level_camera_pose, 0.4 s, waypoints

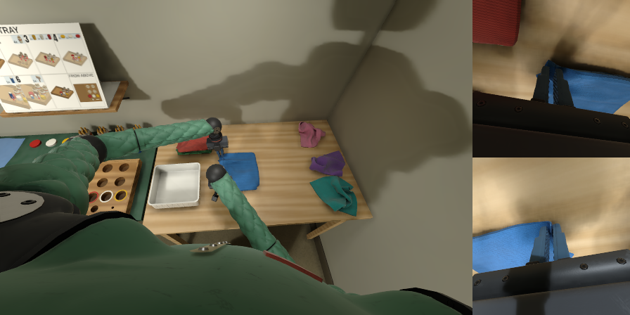R -65 883 390, 8 99 14, -100 8 -2, 8. L -86 869 589, 13 98 -14, 99 -12 5, 9. Base. Camera 1678, 0 84 55, 100 0 0
R484721347508599514400508498008 L478717397513598486599488505009 B500500500

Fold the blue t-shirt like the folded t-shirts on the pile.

R484721347508599514400509498008 L479717397513598487599488505007
